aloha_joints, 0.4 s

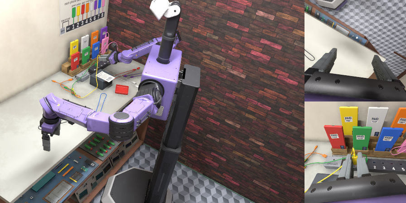R joints 94 103 51 126 -29 46 81, 481 -465 152, 88 -24 -40, -19 -97 17, 15. L joints 148 76 24 108 -53 -93 51, 450 420 199, 0 0 -100, 0 100 0, 94. Torso joints 824. Base. Camera 32 1331 1215, 2 -80 -59, -97 -15 18
[2.578, 1.321, 0.415, 1.879, -0.933, -1.617, 0.892, 1.00, 1.641, 1.804, 0.895, 2.206, -0.511, 0.809, 1.416, 0.16, 0.824, 0.000, 0.000, 0.000]

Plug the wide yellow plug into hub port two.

[2.574, 1.317, 0.416, 1.876, -0.931, -1.614, 0.891, 1.00, 1.637, 1.498, 0.535, 1.859, -1.240, 1.273, 2.183, 0.00, 0.824, 0.000, 0.000, 0.000]
